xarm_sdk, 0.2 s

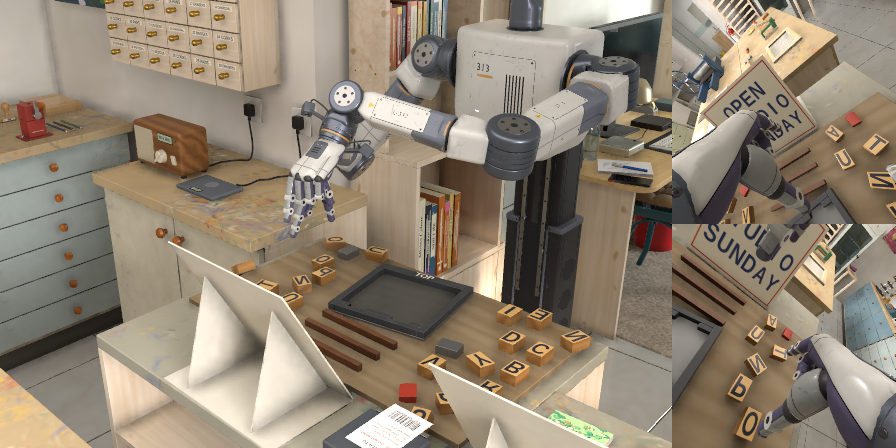R 500 -226 143, 0 0 -100, 100 0 0, 71, tips 15 -12 123, 15 105 124, 6 44 74, -10 40 66, -22 39 60. L 615 -113 247, 0 0 -100, -100 0 0, 71, tips 15 12 123, 15 -105 124, 6 -44 74, -10 -40 66, -21 -39 60. Base. Camera 1596 930 825, -65 -65 -39, -70 72 -2
right.set_servo_cartesian([499.9, -226.1, 143.4, -179.8, 0.1, 89.9])
right.set_gripper_position(631)
right.move_thumb(15.1, -12.0, 123.1)
right.move_index(15.5, 105.0, 123.9)
right.move_middle(6.1, 43.6, 74.3)
right.move_ring(-10.0, 40.0, 66.0)
right.move_little(-21.6, 39.2, 59.9)
left.set_servo_cartesian([614.6, -112.7, 247.4, -180.0, 0.0, -90.1])
left.set_gripper_position(631)
left.move_thumb(15.1, 12.0, 123.1)
left.move_index(15.5, -105.0, 124.0)
left.move_middle(6.1, -43.5, 74.3)
left.move_ring(-10.0, -40.3, 66.2)
left.move_little(-21.0, -38.6, 60.0)
base.move(0.0, 0.0, 0.0)

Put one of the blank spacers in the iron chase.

right.set_servo_cartesian([491.1, -227.6, 138.2, -179.8, 0.1, 89.8])
right.set_gripper_position(471)
right.move_thumb(15.1, 1.9, 124.3)
right.move_index(15.4, 91.6, 125.2)
right.move_middle(6.1, 43.4, 74.8)
right.move_ring(-10.4, 39.9, 66.2)
right.move_little(-20.6, 38.5, 59.9)
left.set_servo_cartesian([603.8, -97.5, 240.1, -180.1, 1.0, -97.3])
left.set_gripper_position(470)
left.move_thumb(15.2, -1.9, 124.3)
left.move_index(15.4, -91.6, 125.2)
left.move_middle(6.1, -43.3, 74.8)
left.move_ring(-10.1, -40.3, 66.2)
left.move_little(-21.1, -38.9, 59.9)
base.move(0.0, -0.1, 0.0)
